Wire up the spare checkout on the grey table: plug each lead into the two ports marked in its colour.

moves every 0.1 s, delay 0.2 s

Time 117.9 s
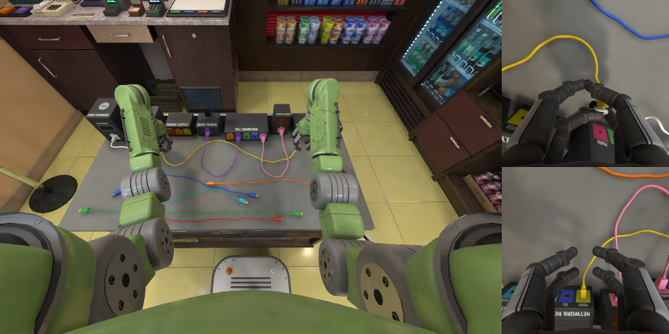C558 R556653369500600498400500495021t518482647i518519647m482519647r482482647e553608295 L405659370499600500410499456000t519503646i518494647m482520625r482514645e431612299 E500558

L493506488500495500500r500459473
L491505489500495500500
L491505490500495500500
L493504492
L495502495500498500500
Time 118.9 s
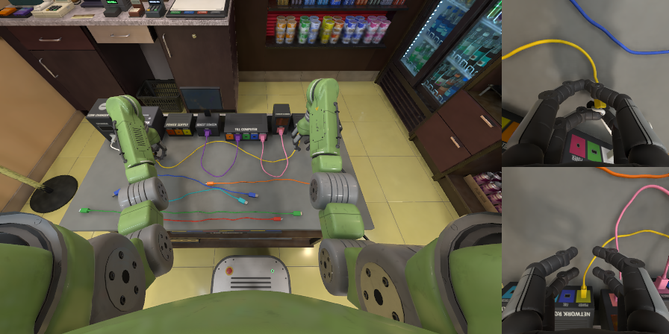C558 R555653369500600498400500495021t518482647i518519647m482519647r482482647e551608295 L398663364500600501415500447000t519503646i518494647m482517625r482510644e428616294 E500558

L499499499
hold
hold
hold
Lm500488511r500493497
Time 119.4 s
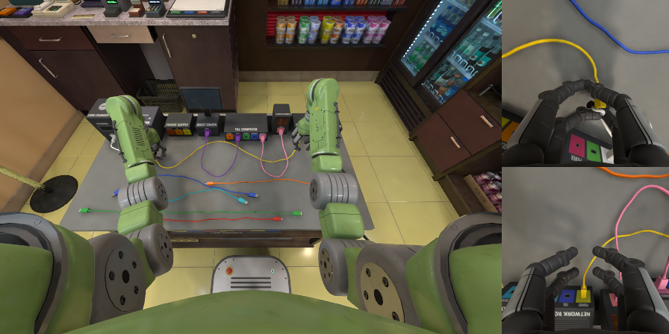C558 R555653369500600498400500495021t518482647i518519647m482519647r482482647e551608295 L398663364500600500415500447000t519503646i518494647m482517625r482510644e428616294 E500558

Lr500511502
Lm500487510
Lm500487510r500511500
Lm500486510r500511500
Lm500485508r500511500
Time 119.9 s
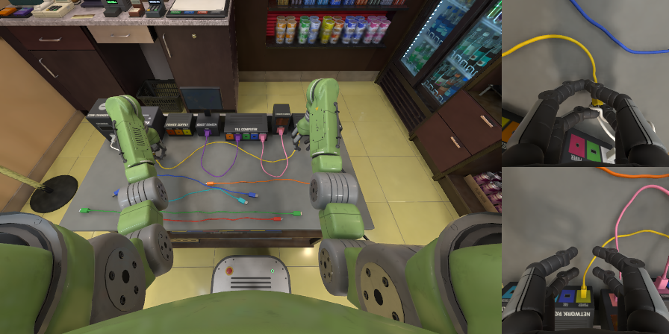C558 R555653369500600498400500495021t518482647i518519647m482519647r482482647e551608295 L398663364500600501415500447000t519503646i518494647m482510632r482519647e428616294 E500558

Lm500484508
Lm500484507
Lm500484507
Lm500484506
Lm500483506
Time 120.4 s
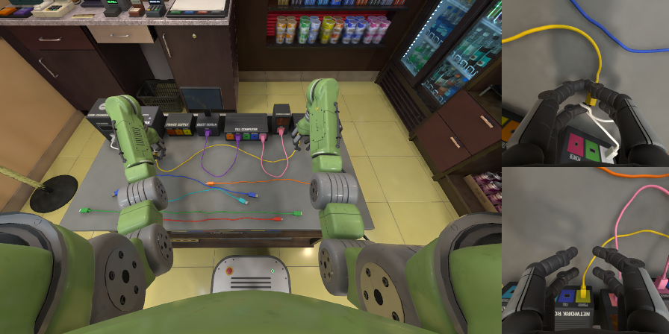C558 R555653369500600498400500495021t518482647i518519647m482519647r482482647e552608295 L398663364499600501415500447000t519503646i518494647m482497639r482530646e428616294 E500558

Lm500483506
Lm500483505
Lm500483505
Lm500483505
Lm500483505
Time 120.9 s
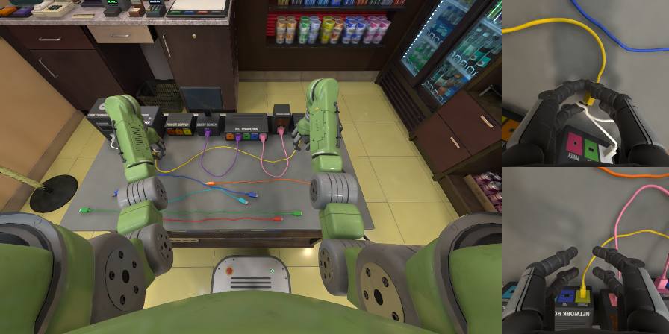C558 R555653369500600498400500495021t518482647i518519647m482519647r482482647e552608295 L397662364499600501415500447000t519503646i518494647m482492641r482531646e428616294 E500558

Lm500483505
Lm500483505
Lm500483505
Lm500483505
hold
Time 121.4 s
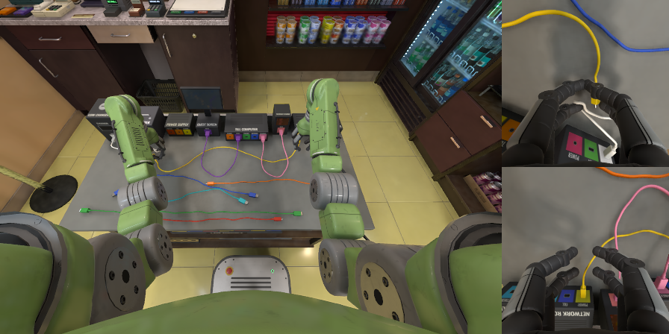C558 R555653369500600498400500495021t518482647i518519647m482519647r482482647e552608295 L397662364499600501415500447000t519503646i518494647m482489642r482531646e428616294 E500558

Lm500483505
hold
hold
hold
hold
hold
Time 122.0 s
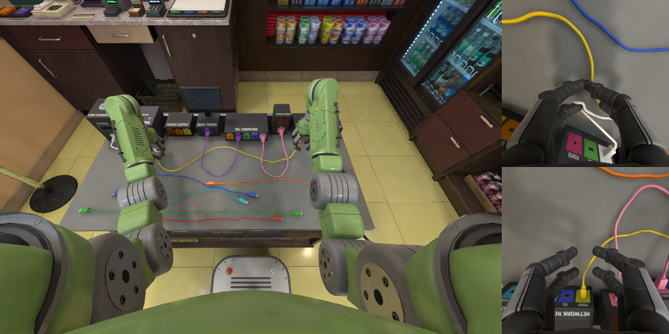C558 R555653369500600498400500495021t518482647i518519647m482519647r482482647e552608295 L397662364499600501415500447000t519503646i518494647m482488642r482531646e428616294 E500558

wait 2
L504499498t500502497i500508493m500494505r500486500
L501498499t500520500i500483499m500487506r500492500
L497497499500503499500i500483500m500483506
L493495499500505499500m500481505
L490495499500508500500m500481504
